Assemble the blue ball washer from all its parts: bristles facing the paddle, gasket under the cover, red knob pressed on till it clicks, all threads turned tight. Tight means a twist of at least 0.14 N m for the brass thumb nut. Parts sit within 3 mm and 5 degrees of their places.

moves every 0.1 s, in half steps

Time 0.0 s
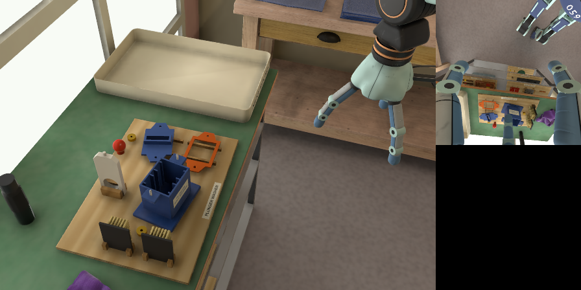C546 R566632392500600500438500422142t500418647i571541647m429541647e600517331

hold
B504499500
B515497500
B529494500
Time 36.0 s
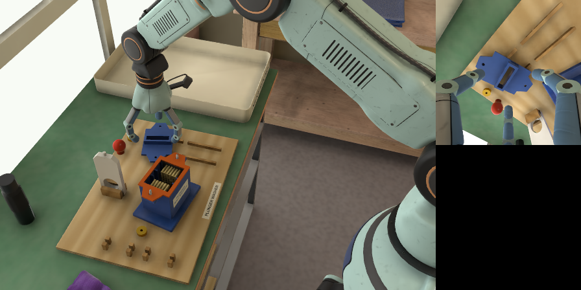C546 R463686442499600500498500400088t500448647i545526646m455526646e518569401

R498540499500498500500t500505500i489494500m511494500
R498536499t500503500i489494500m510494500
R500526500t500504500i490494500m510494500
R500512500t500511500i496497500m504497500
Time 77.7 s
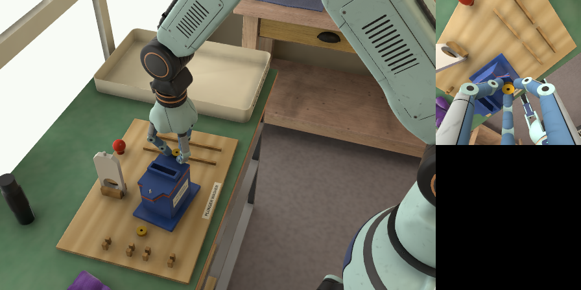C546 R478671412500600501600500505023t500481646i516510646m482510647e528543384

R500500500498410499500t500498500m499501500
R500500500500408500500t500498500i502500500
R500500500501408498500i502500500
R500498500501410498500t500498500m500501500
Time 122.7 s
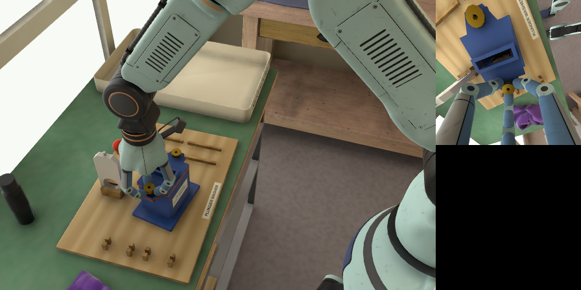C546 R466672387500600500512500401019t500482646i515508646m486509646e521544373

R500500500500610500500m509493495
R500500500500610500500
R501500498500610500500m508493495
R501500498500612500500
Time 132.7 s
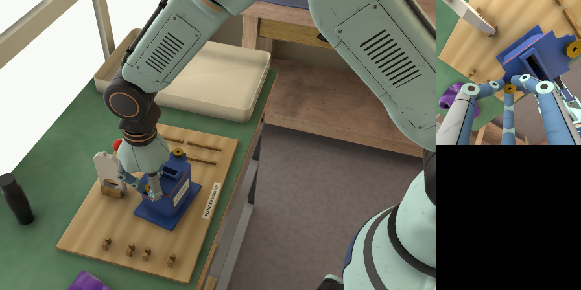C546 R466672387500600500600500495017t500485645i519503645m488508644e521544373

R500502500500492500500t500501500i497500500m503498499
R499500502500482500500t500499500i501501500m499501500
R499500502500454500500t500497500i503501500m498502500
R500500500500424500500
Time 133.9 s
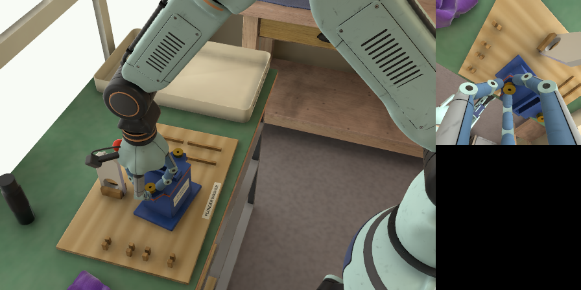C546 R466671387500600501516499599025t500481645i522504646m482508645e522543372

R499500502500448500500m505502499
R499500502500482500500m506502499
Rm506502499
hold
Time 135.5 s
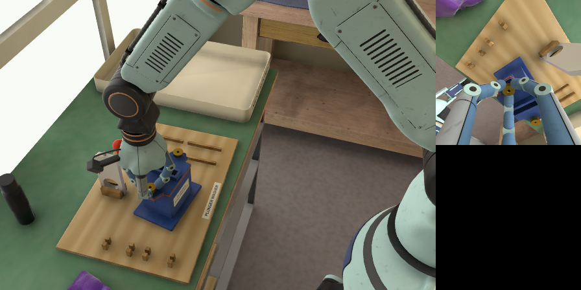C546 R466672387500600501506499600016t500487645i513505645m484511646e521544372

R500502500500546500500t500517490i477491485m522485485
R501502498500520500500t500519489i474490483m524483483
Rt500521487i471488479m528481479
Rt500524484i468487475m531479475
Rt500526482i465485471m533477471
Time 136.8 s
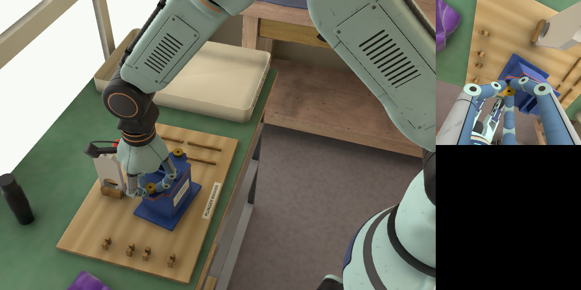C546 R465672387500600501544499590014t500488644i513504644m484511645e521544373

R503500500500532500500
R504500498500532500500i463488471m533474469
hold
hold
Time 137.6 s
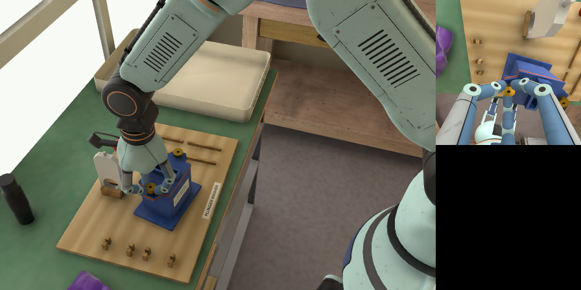C546 R465672388500600500568500573014t500488644i512506644m482509645e521544373

hold
hold
R505500494500516500500i464487471m536478469
R505500494500532500500
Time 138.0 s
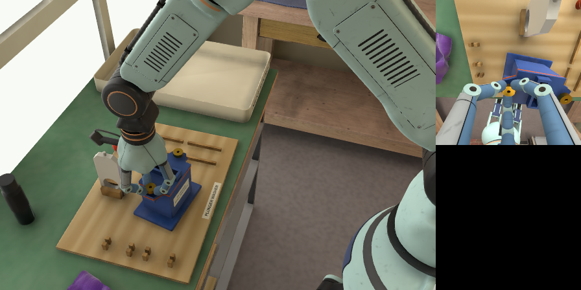C546 R465672388500600500572500569014t500488644i512507644m482509645e521544373

R504500495500524500500
hold
R505500494
hold
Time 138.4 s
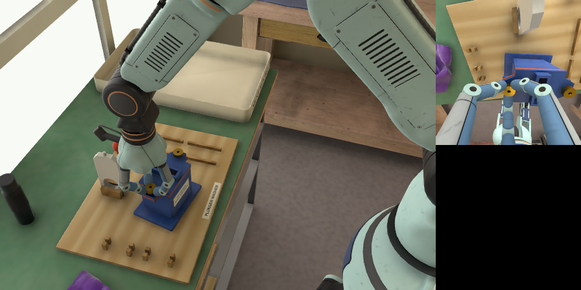C546 R465672388500600500581500559014t500488644i512507644m483509645e521544373

R505500494500506500500t500523485i466489474m533478472
R505500494500538500500t500518490i471493482m527481480
R505500494500572500500t500513493i476497487m522484485
R505500494500586500500t500510495i479498490m519486488
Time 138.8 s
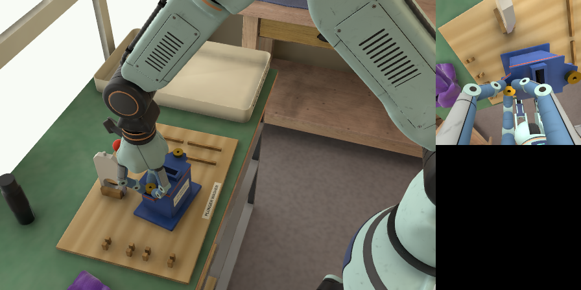C546 R465672388500600501596500527016t500487645i513508645m483509645e521544373

R503502492498584499500t500509496i481499491m516487490
R503502492498554499500t500508496i483499492m514490491
Rt500507497i486496493m514493493
R500502493500504500500t500506498i487495494m513496494
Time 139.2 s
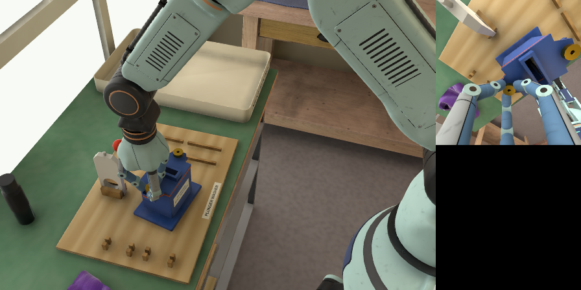C546 R466672388500600500600500495017t500486645i512511646m483506645e521544373

Ri488495494
Rt500505498m512497495
R500502493500498500500t500504498i491497496m509498496
R500500493500492500500t500501499i497499499m503499499
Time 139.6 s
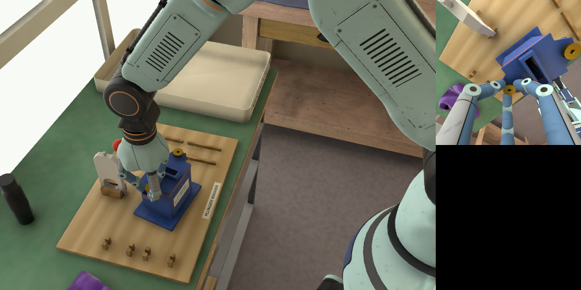C546 R466672388500600501600500494017t500486646i513510646m483507645e522544373

R500500493498480499500t500499500i500501500m499500500
R501500496498448499500t500497500i501502500m497501500
R500500497500414500500t500496500i502502499m495502500
R500500497499398502500m497501500
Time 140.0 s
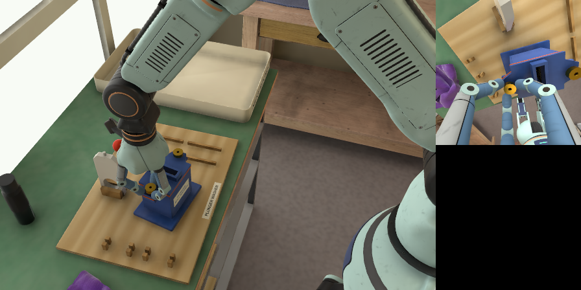C546 R466672387500600500595500531023t500483646i516513646m481508645e522544373

R500500500499398502500m501499500
R499500502500400500500i501499500
R500500500500400500500t500498500m502500500
R500500500500398500500t500497501i502499501m500502501
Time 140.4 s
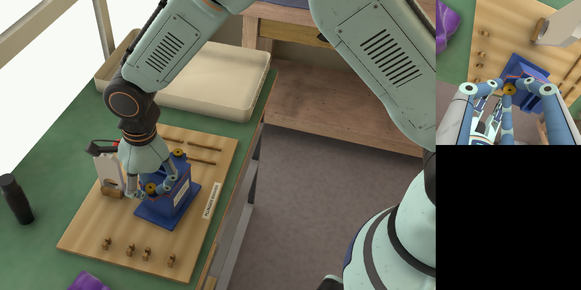C546 R466672387500600500547500588025t500481646i517513646m481507645e522544373

R500498500500398500500t500498500
R500498500500398500500m500502501
R500500500500398500500
R500500500500400500500
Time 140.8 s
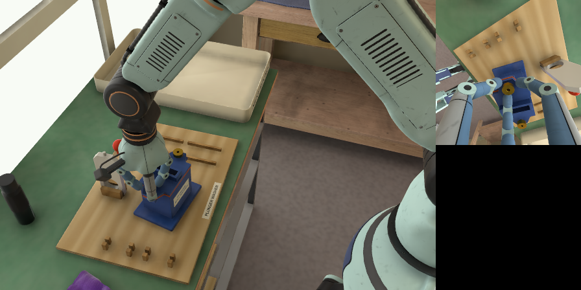C546 R466671387500600500463500593028t500479646i519512647m480510646e522543373

R500500500500398500500
R500500500500398500500
R500500500501398498500t500499501
R500500500501400498500m500501500
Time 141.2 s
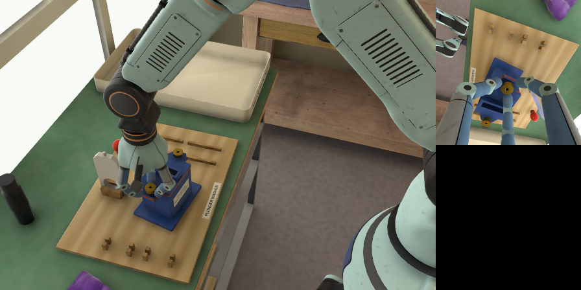C546 R466671387500600501409500541028t500478646i519512647m481510646e522543372

R500500500500400500500
R500500500498398499500i501499500
R500500500500398500500
R500500500500400500500
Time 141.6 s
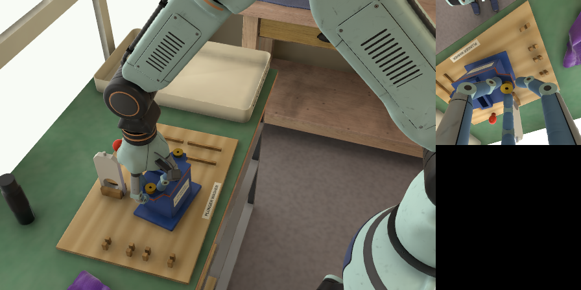C546 R466671387500600500406500467029t500478647i520511647m481511646e522543372

R500498500500398500500
R500498500500398500500
R500500500500406500500
R500500500500442500500
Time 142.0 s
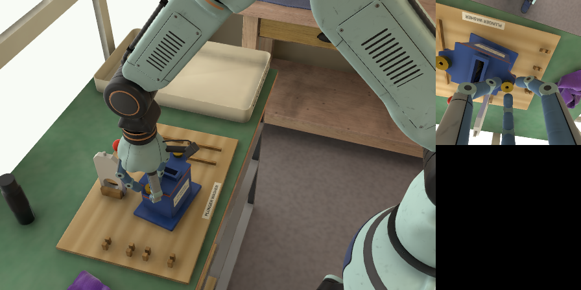C546 R466671387500600500445500417029t500478647i520511647m481511646e522543373

R500500500500480500500
R500500500500496500500
hold
hold
R500500500500508500500t500506500i495498500m504498500
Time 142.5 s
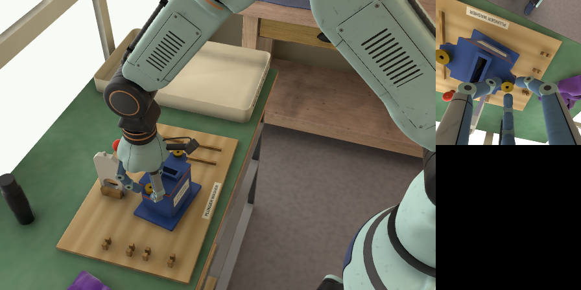C546 R466671387500600500453500412029t500478647i520511647m481511646e522543373

R500500500500520500500
R500500500500548500500t500503500i495497500m504498500
R500500500500578500500t500500499i496497500m504498500
R500500497500594500500t500506498i496498498m503498499
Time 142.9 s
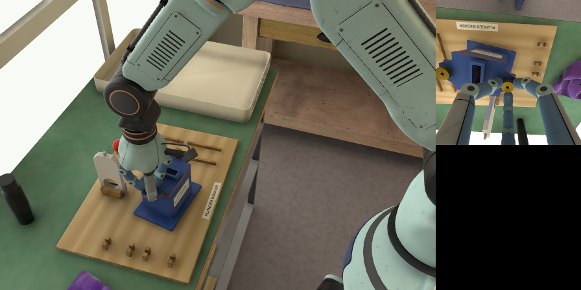C546 R466671387499600500431500427021t500480648i515509647m484509646e522543373

R500500497500596500500t500510496i493496495m506496496
R500502500500596500500t500512495i491495494m509495494
R498502499500596500500i493495496
R500502497500596500500i493494496
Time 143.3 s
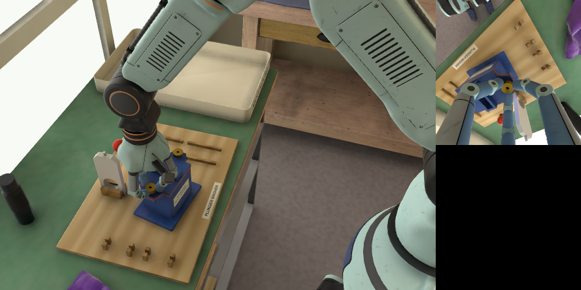C546 R466671388500600501400500491017t500482647i513509645m486507645e522543373

R500502497500596500500i494494496m508496496
R498502496500596500500m509495496
R498502496500590500500
R498502496499556502500
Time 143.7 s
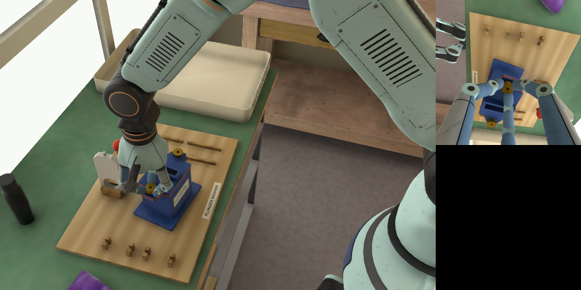C546 R466672388500600501424500565017t500482646i512509645m486509646e522544373

hold
R497502498500502500500
hold
hold
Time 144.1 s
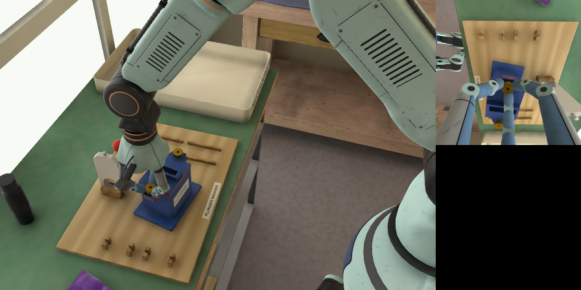C546 R466672388500600501430500571017t500483646i512509645m486509646e522544373

R498502496500546500500
R498502496500592500500
R497502498500608500500
R497502498499608502500
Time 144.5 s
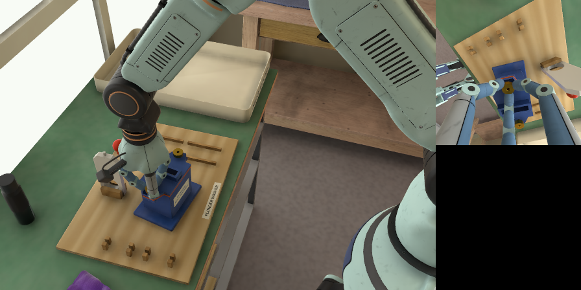C546 R466672388501600500467500594017t500483646i513509645m486510646e521544373

R497502498500608503500
R497502498500610500500
R497502498500610500500i494492497m509492495
R497502498500602500500
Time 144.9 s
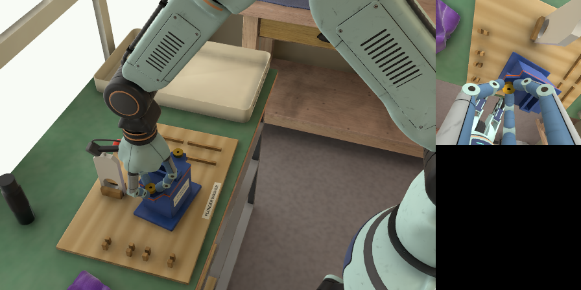C546 R466672387500600500555500583017t500484646i514510646m486510646e522544373

R497502498500564500500i493492496m509491494
hold
hold
hold
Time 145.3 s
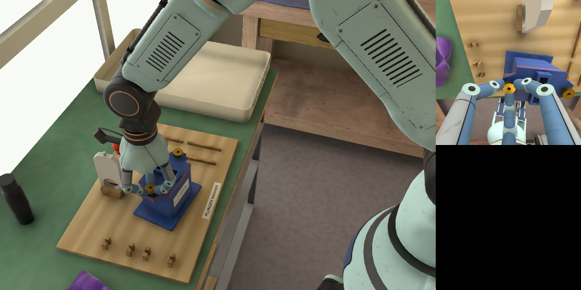C546 R466672387501600500577500564017t500484646i514510646m487510645e522544373

R496502499502542501500
R496502499502584501500
R496502499500598500500
R496502499499592502500
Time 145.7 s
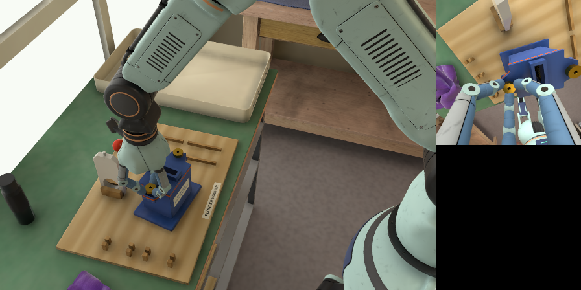C546 R466672387500600500596500529017t500484646i515510646m487510645e522544373

R496502499499558502500
R497502500500522500500
hold
Rt500507497i490492495m507491495
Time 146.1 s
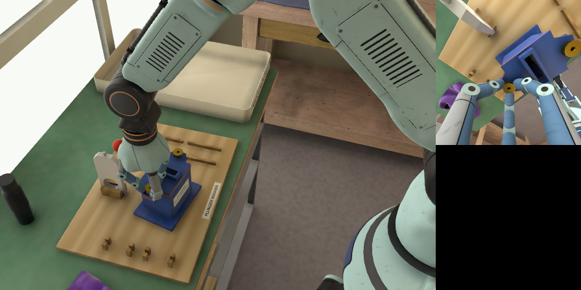C546 R466672387500600500600500494017t500484646i515510646m488510645e522544373

Rt500505498i493494497m505493497
R497500498500492500500t500502499i497498499m502498499
R497500498500478500500t500499500i501500500m499501500
R497500500500444500500t500497500i503501500m497502500
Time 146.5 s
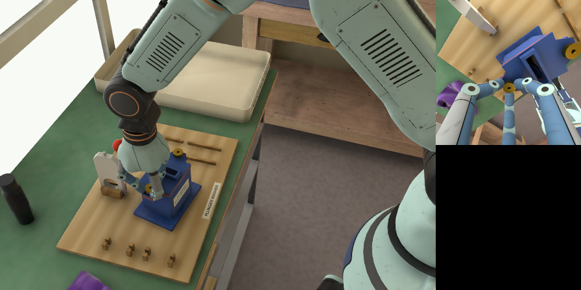C546 R466672387500600500600500501019t500483646i515511646m487510645e522544373

R497500500499410502500t500496500i503501500
R497500500499394502500t500497500m498501500
R500500500500390500500
R500500500500392500500
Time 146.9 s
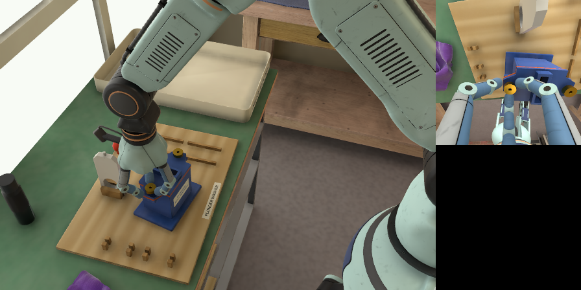C546 R466671387500600500573500568026t500480646i518512646m483511645e522544373

R500500500500394500500
R500500500500392500500i500499500
R500500500500392500500m502501499
R500500500500392500500
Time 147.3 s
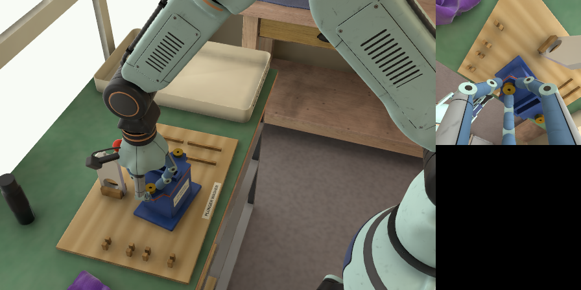C546 R466671387500600500512500599026t500480646i518512646m482511646e522544373

R499498502500392500500
R499498502500392500500
R500500500500400500500m502501499
R500500500500436500500
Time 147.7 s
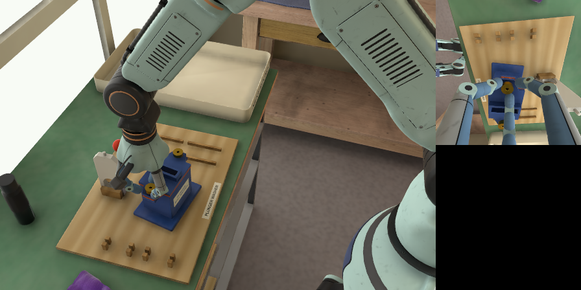C546 R466671387500600500430499571026t500480646i518511646m484512645e522543373

R500500500t500499500m500499501
hold
hold
R500500500500506500500t500504500i496497500m501497501
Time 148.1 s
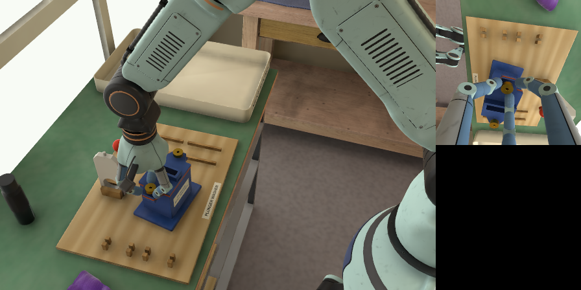C546 R466671387500600500423499564026t500479646i518511646m484512646e522543373

R500500500500518500500
R500500500500550500500t500504500i496497500m502497500
R501500498500580500500t500501500i499499500m500498500
R501502498500592500500t500503498i496497497m504495497
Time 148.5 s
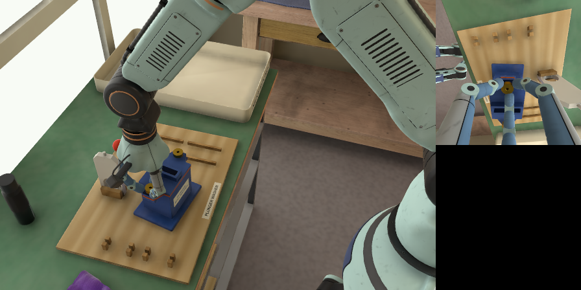C546 R466671387500600500443499582020t500482647i514509647m485511647e522543373

R498502499500594500500t500504498i495497497m506494497
R498502499500596500500t500505498i494496497m507493496
R501502498500596500500t500505498i494497497m508493496
R500502497500596500500i493496496m509492495
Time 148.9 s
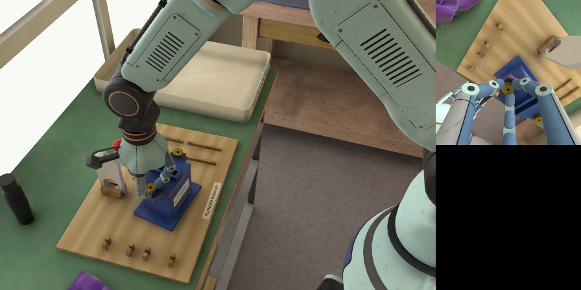C546 R466671388500600501519499598017t500484645i513508645m486512646e522544373

R500502497500596500500t500505498i492496496m508491495
R500502497500596500500m508490495
R500504497500590500500
R500502497500556500500
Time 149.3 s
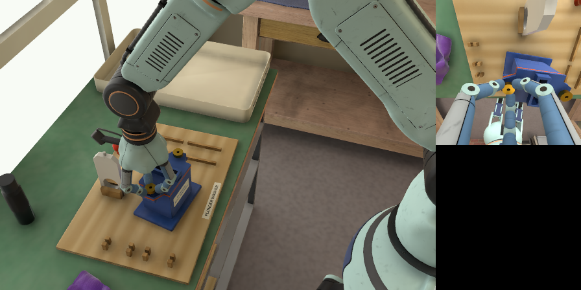C546 R466672388500600500579500562017t500484645i514508645m487512646e521544373

R498502496500520500500i491496496
Rm507490496
hold
R498502496499504502500
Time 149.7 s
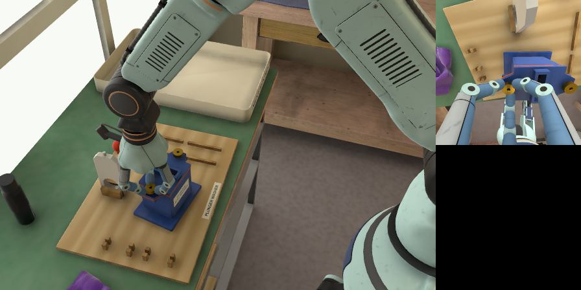C546 R466672388500600500584499554017t500484645i514508645m487512646e521544373

R498502496499534502500
R498502496500564500500
R498504496500578500500
R498504496500576500500i490497495m506489495
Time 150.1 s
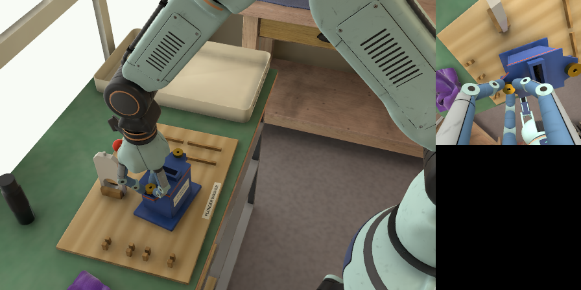C546 R466672388500600500599500517017t500484645i514508646m487512646e522544373

R498502496500548500500
R498502496500518500500
hold
hold
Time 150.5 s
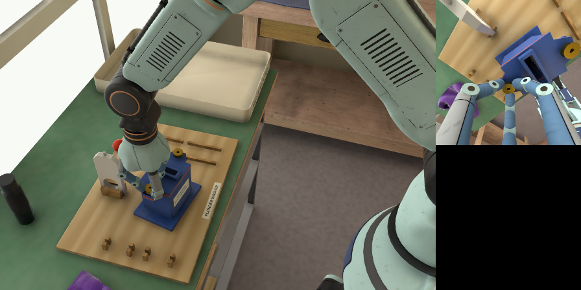C546 R466672388500600500600500495017t500484645i514508645m487511645e522544373

R496502495500492500500t500504498i492498496m504494497
R496500495500478500500t500501499i497499499m501497499
R498500496500444500500t500499500i501500500m499500500
R498500496500410500500t500497500i503501500m497501500
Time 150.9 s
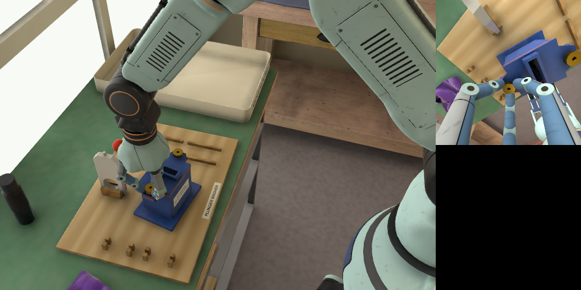C546 R466672388500600500600500507019t500484645i515509646m487512645e522544373

R497500498500394500500t500497500m497501500
R498500499500390500500m498501500
R500500500498392499500m500501500
R500500500498394499500
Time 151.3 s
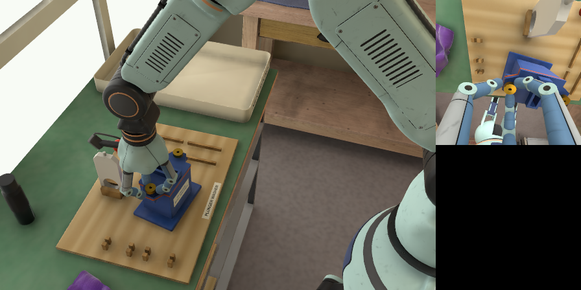C546 R466672387500600501566499575025t500480645i518510646m483513646e522544372

R500500500500392500500
R500498500500392500500
R499498502500392500500
R499500502500392500500
